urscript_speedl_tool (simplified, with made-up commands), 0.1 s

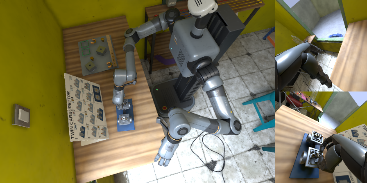R -135 953 315, 1 100 0, -25 0 -97, 4, tips 17 30 107, 25 57 109, 6 44 67, -13 42 59. L 97 826 23, -1 100 0, 39 0 92, 96, tips 17 13 122, 29 -106 123, 6 -107 125, -18 -107 121. Base. Camera 1064, -3 92 39, 100 3 0

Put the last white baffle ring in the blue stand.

right: speedl(in_tool([0.004, 0.003, 0.019, 0.00, 0.00, 0.00]), a=5)
right: rq_move(254)
right: set_thumb([0.000, 0.000, 0.000])
right: set_index([0.000, 0.000, 0.000])
right: set_middle([0.000, 0.000, 0.000])
right: set_ring([0.000, 0.000, 0.000])
left: speedl(in_tool([0.000, 0.000, 0.000, 0.00, 0.00, 0.00]), a=5)
left: rq_move(0)
left: set_thumb([0.000, 0.000, 0.000])
left: set_index([0.000, 0.000, 0.000])
left: set_middle([0.000, 0.000, 0.000])
left: set_ring([0.000, 0.000, 0.000])
set_base([0.000, 0.000, 0.00])
